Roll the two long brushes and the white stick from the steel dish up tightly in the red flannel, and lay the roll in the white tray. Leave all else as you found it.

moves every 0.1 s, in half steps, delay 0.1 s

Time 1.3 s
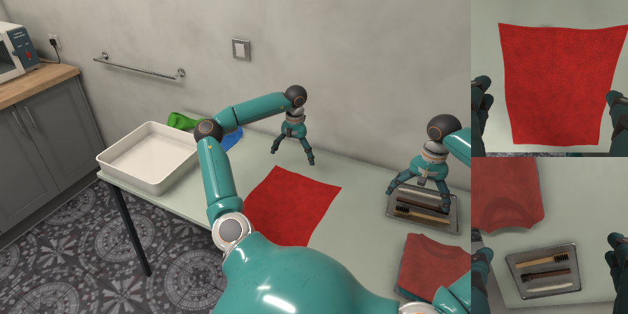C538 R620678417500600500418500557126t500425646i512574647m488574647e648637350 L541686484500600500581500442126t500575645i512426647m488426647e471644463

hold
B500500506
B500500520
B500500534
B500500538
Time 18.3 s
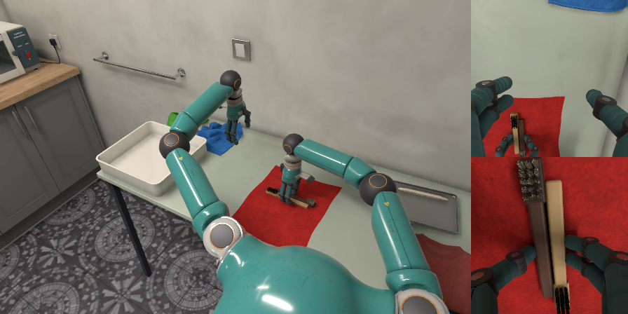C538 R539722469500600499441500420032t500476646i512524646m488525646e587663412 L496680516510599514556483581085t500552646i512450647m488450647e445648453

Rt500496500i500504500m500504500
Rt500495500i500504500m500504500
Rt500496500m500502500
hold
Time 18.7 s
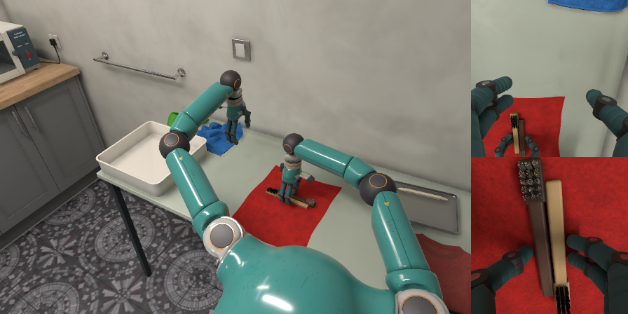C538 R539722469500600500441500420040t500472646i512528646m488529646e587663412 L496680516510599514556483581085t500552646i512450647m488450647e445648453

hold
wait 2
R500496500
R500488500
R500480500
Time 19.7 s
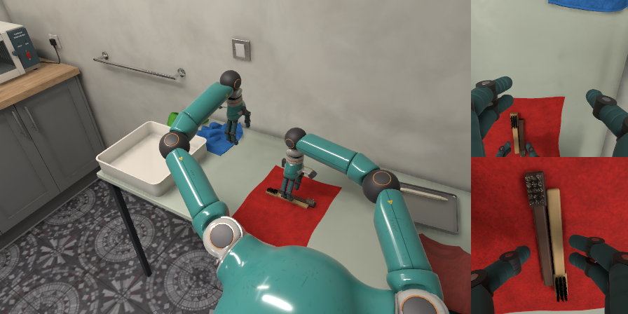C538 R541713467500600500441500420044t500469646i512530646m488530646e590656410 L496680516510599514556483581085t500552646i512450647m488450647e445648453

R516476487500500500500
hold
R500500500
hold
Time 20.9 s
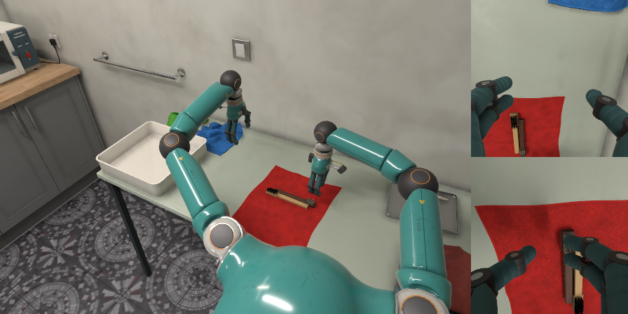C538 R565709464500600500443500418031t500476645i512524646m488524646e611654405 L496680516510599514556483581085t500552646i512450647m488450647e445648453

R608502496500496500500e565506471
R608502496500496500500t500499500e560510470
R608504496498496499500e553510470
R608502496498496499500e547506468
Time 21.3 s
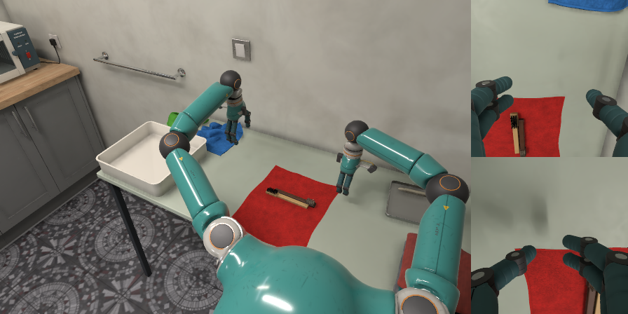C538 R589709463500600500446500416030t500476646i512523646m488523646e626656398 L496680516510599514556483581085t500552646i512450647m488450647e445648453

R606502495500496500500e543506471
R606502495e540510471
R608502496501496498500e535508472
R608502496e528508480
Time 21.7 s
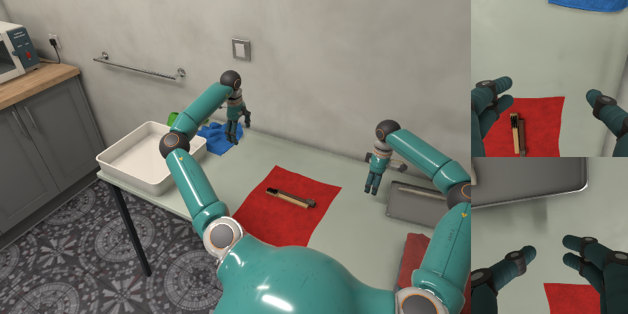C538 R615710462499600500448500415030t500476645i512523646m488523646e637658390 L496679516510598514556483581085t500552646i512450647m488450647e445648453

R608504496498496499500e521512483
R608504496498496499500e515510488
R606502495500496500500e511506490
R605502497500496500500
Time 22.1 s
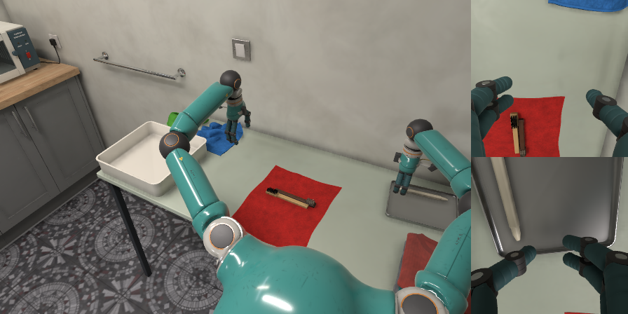C538 R636710462500600500451499413030t500476645i512523646m488523646e641660388 L496679516510598514556483581085t500552646i512450647m488450647e445648453

R602502497501496498500
R585502498
R563502498501498498500
R534502499
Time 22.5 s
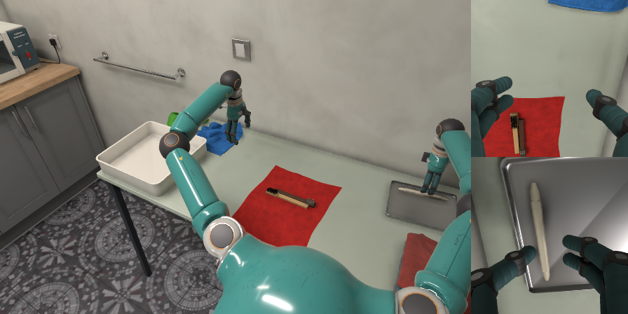C538 R658711461500600500453500412030t500476645i512523646m488523646e640662389 L496680516510599514556483581085t500552646i512450647m488450647e445648453

hold
hold
hold
R491508503500498500500
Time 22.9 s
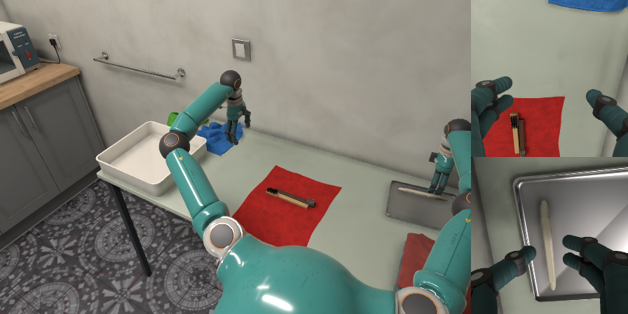C538 R662711461500600500453500412030t500476645i512523646m488523646e639663391 L496680516510599514556483581085t500552646i512450647m488450647e445648453

R482520510
R476530511500498500500
R476534511500496500500
R486530507
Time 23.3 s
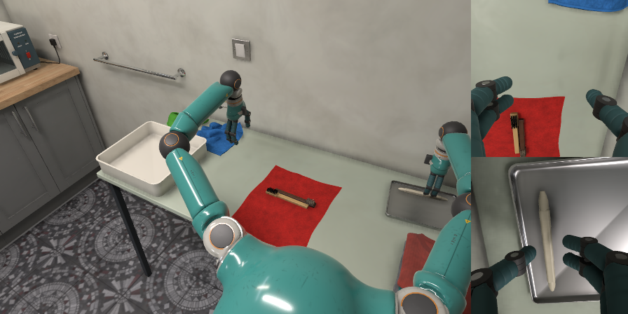C538 R659715462500600500455500411030t500476645i512523646m488523646e639665391 L496680516510599514556483581085t500552646i512450647m488450647e445648453

R493526503
R499520502
R500514500
R500508500
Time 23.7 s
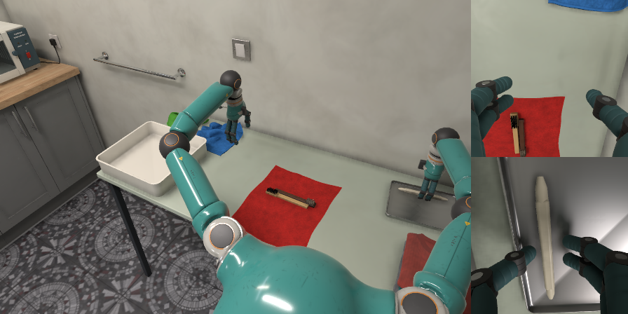C538 R657721463500600500456500410030t500476645i512523646m488523646e640668391 L496680516510599514556483581085t500552646i512450647m488450647e445648453

hold
hold
R500500500t500503500i500497500m500497500
Rt500504500i500496500m500496500
Rt500504500m500496500
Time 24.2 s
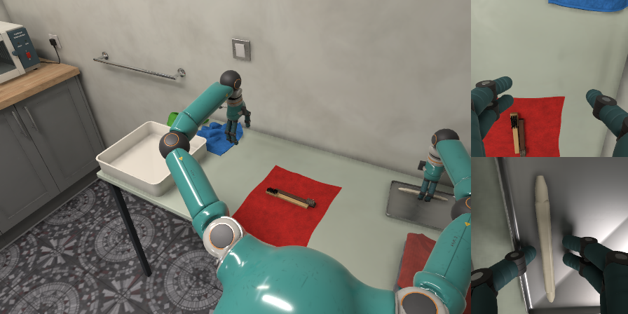C538 R657721463500600500456500410028t500477645i512522646m488522646e640668391 L496680516510599514556483581085t500552646i512450647m488450647e445648453

Rt500504500i500496500m500496500
Rt500504500i500496500m500496500
Rt500504500i500496500m500496500
Rt500504500i500496500m500496500
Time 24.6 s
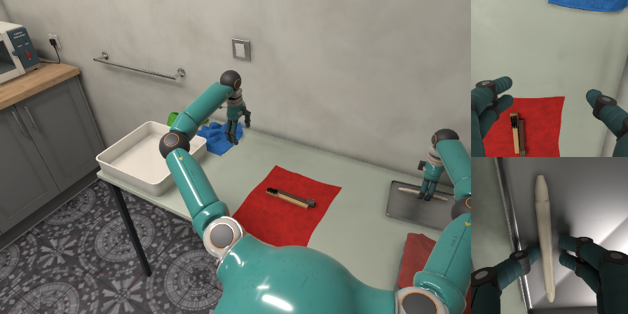C538 R657721463500600500456500410018t500482645i512517646m488517646e640668391 L496680516510599514556483581085t500552646i512450647m488450647e445648453

Rt500504500i500496500m500496500
Rt500504500i500496500m500496500
Rt500499500i500496500m500496500
Rt500502499i500499499m500499499
Rt500507497i500496498m500496498
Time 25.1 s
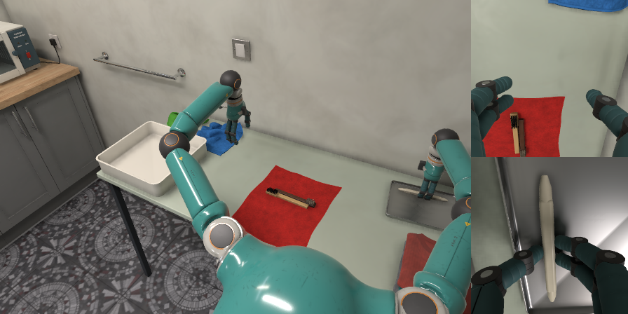C538 R657721463500600500456500410012t500484646i512513647m488513647e640668391 L496680516510599514556483581085t500552646i512450647m488450647e445648453

R500496500t500512495i500494497m500494497
R498490499
R493478500i500493497m500493497
R483468501t500509497
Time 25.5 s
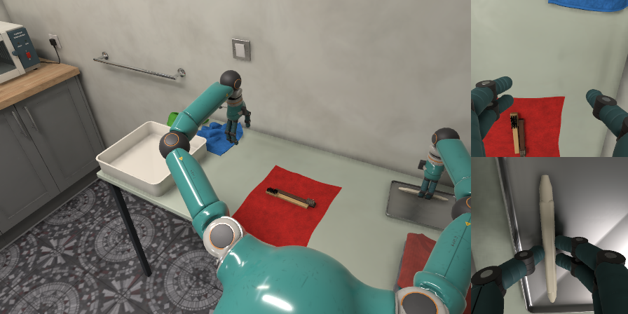C538 R657720463500600500456500410010t500487645i512513646m488513646e640668391 L496680516510599514556483581085t500552646i512450647m488450647e445648453

R463456502e494470501
R450450503e492466497
R454458501e493470500
R466470501e493480500
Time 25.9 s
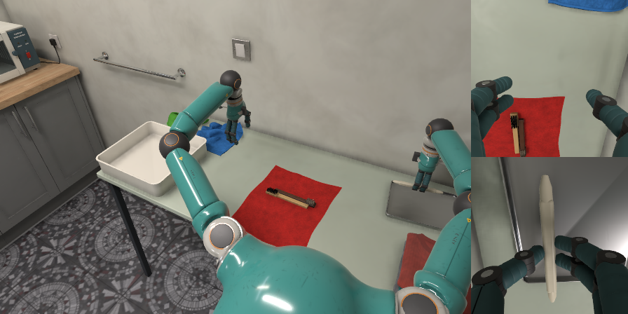C538 R648710464500600500456500410010t500486645i512513646m488513646e639661390 L496680516510599514556483581085t500552646i512450647m488450647e445648453

R483484501e496492502
hold
hold
hold
hold
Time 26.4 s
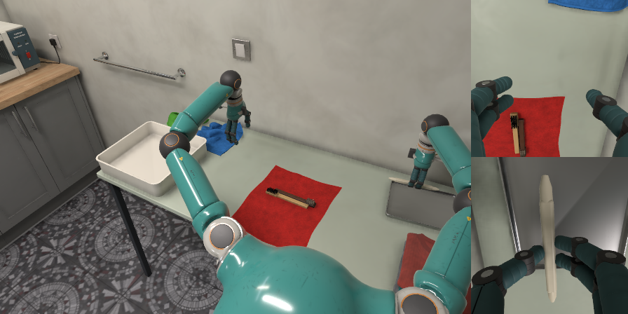C538 R645708464500600500456500410010t500486645i512513646m488513646e638660390 L496680516510599514556483581085t500552646i512450647m488450647e445648453

B500502500
B500505499
B500508499
B499512498
B499515498
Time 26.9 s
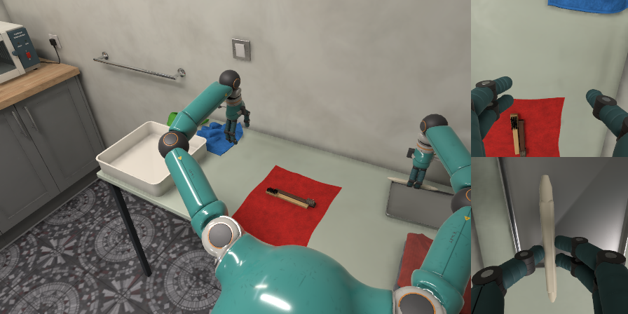C538 R644708465500600500456500410010t500486645i512513646m488513646e635660391 L494680517510599514557483581085t500552646i512450647m488450647e443648455

B499518497
B500521497
B500524497
B499526496
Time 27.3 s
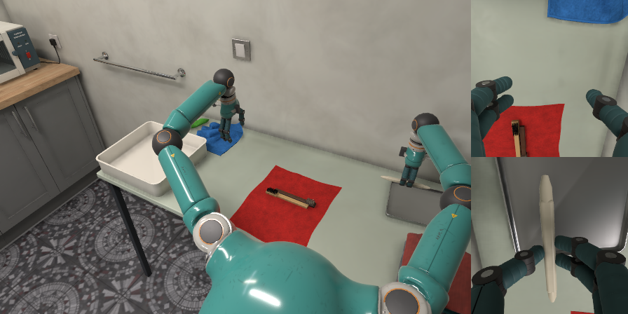C538 R637708467500600500455500411010t500486645i512513646m488513646e628660394 L488679521510599514557483580085t500552646i512450647m488450647e436648460

B499529495
B499531495
B499533496
B499535495
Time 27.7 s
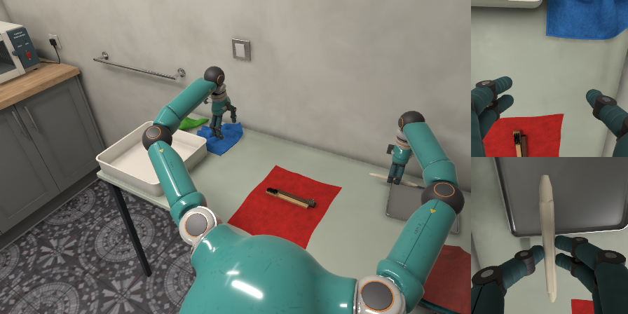C538 R629708471500600500454500411010t500486645i512513646m488513646e620660398 L480679526510599514558483579085t500552646i512450647m488450647e428648465

B499536495
B498537495
B498538494
B499538494
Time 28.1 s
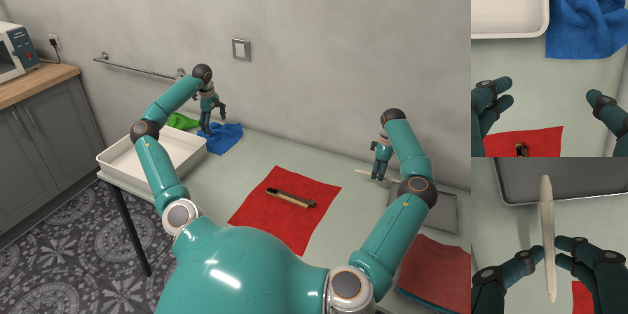C538 R617708477500600500452500412010t500486645i512513646m488513646e607660404 L469680534510599514559483579085t500552646i512450647m488450647e416648474

B499538494
B499538495
B499538494
B499538494
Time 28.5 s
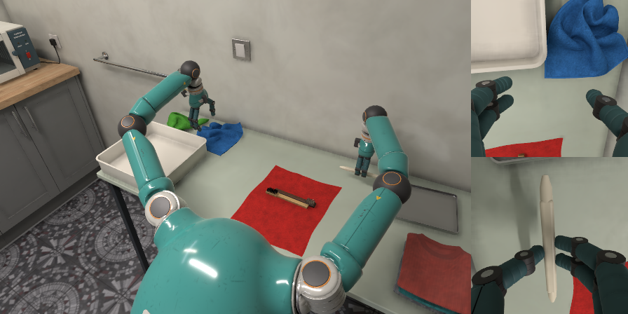C538 R604708483500600500451500413010t500486645i512513646m488513646e593660410 L458680543511599514561483578085t500552646i512450647m488450647e404648483

B499537495
B499535495
B499533495
B499531495
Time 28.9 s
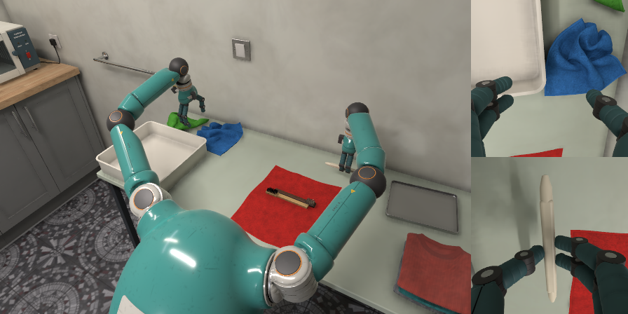C538 R592708489500600500449500414010t500486645i512513646m488513646e579660416 L446680552511599513562483577085t500552646i512450647m488450647e392648493

B499529496
B499527496
B499525497
B499522497
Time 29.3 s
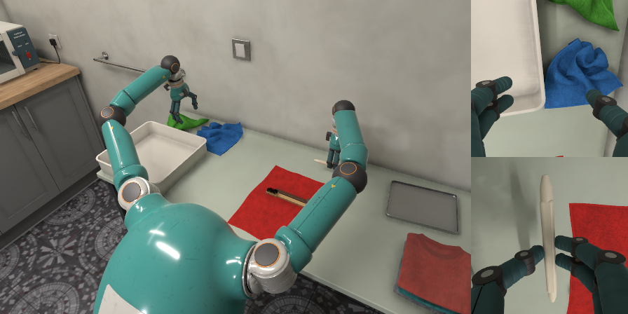C538 R582708494500600500448500415010t500486645i512513646m488513646e569660421 L438680559511599513563483576085t500552646i512450647m488450647e382648501

B499518497
B499515497
B500512498
B500509499
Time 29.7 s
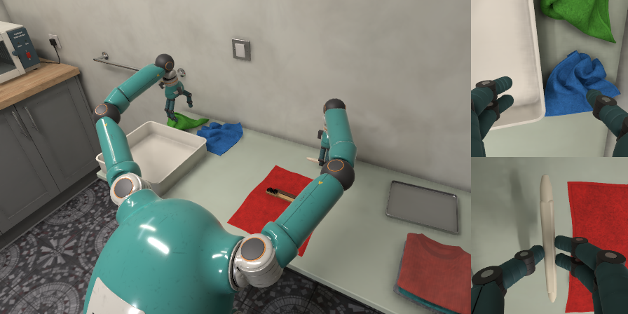C538 R576708497500600500447500415010t500486645i512513646m488513646e562660425 L432680563511599513564483575085t500552646i512450647m488450647e376648505

B500506499
hold
hold
hold
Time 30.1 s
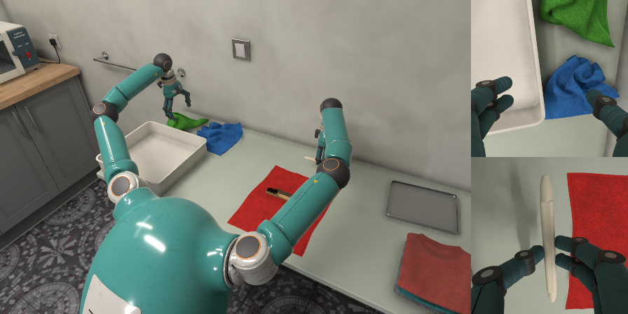C538 R574708498500600500447500415010t500486645i512513646m488513646e560660426 L430680565511599513564483575085t500552646i512450647m488450647e374648507

R484502480500504500500
R465502458500510500500
R449504438500516500500
R437506425500520500500e542484420
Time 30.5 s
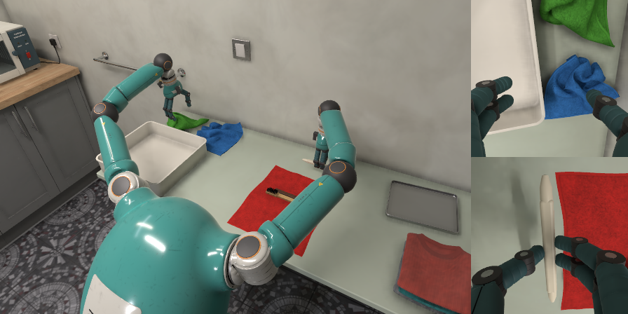C538 R569708492500600500443500418010t500486645i512513646m488513646e567658416 L431680565511599513564483575085t500552646i512450647m488450647e374648507

R429506415499522502500e536482423
R426506411499522502500e529486426
R438506424499518502500
R453504443499514502500
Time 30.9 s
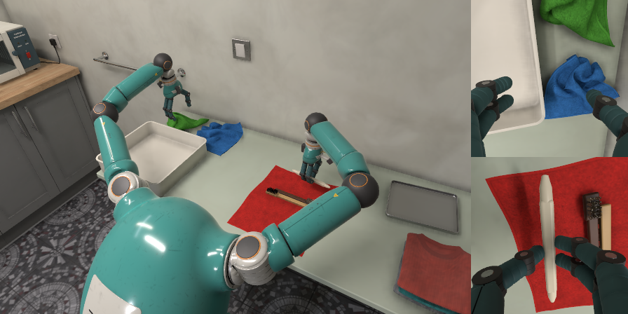C538 R554710474501600500430501428010t500486645i512513646m488513646e574655400 L431680565511599513564483575085t500552646i512450647m488450647e374648507

R472502470499508502500
hold
R498500499
hold
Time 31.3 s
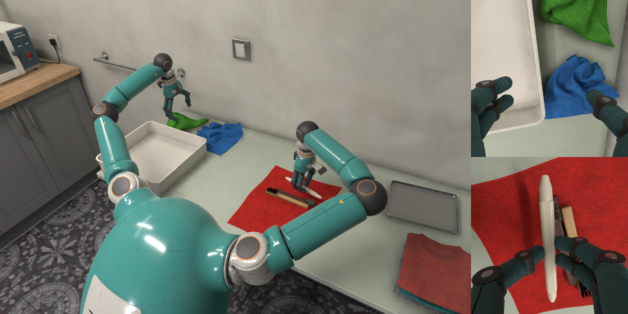C538 R549710468500600500427500432010t500486645i512513646m488513646e574655398 L431680565511599513564483575085t500552646i512450647m488450647e374648507

hold
R493504500
R484510499
R471516500500502500500
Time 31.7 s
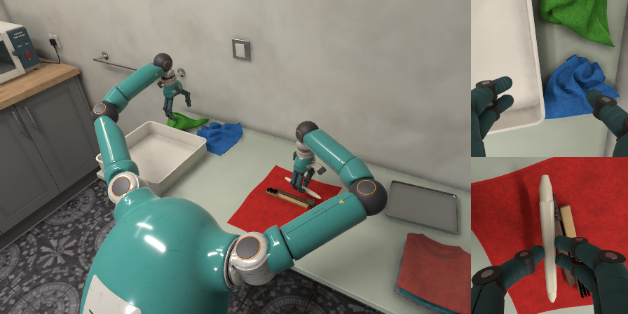C538 R548711468500600500427500432010t500486645i512513646m488513646e574655398 L431680565511599513564483575085t500552646i512450647m488450647e374648507

R464520500500504500500
R464522500
R469522499
R481520500
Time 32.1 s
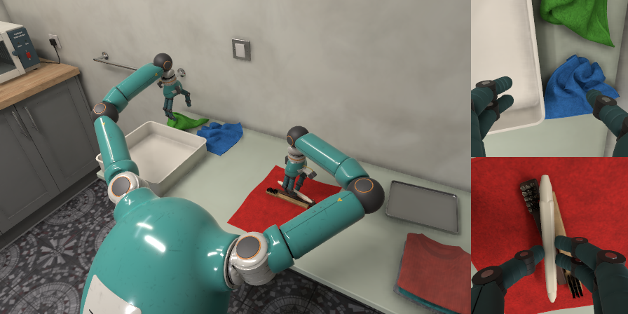C538 R541715468500600500426500433010t500486645i512513646m488513646e574656401 L431680565511599513564483575085t500552646i512450647m488450647e374648507

R492518502e499502504
R497514501e500498500
R500510500
hold
